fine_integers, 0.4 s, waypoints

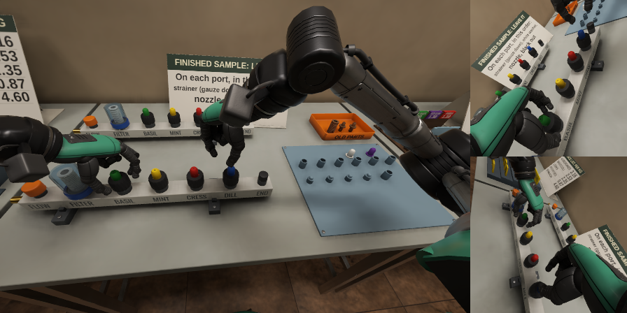R 392 -97 167, 0 0 -100, 82 57 0, 13, tips 15 27 125, 15 67 125, 7 43 74, -10 40 66, -22 39 60. L 461 113 85, -1 -2 -100, -61 79 -1, 44, tips 15 -17 124, 24 -76 125, 7 -76 125, -10 -40 66, -21 -39 60. Base. Head -19 36. Camera 149 -28 408, 67 -26 -69, -32 -95 5
39237,-9685,16687,-14480,-27860,43,1274,1507,2725,12462,1528,6677,12514,664,4321,7375,-1023,3993,6593,-2169,3872,5978,46099,11320,8503,10051,-29645,210,4409,1499,-1700,12418,2371,-7602,12541,677,-7615,12497,-978,-4014,6567,-2149,-3882,5977,0,0,0,-3304,6198

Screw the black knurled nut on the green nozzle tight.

39244,-9698,16676,-14486,-27863,44,1269,1496,2681,12461,1520,6664,12509,659,4329,7393,-1029,3991,6581,-2140,3866,5983,46095,11286,8398,19031,-24710,62,4430,1491,-1707,12417,2367,-7643,12550,676,-7577,12491,-982,-3997,6572,-2107,-3900,5899,-5,1,-1,-3302,6198
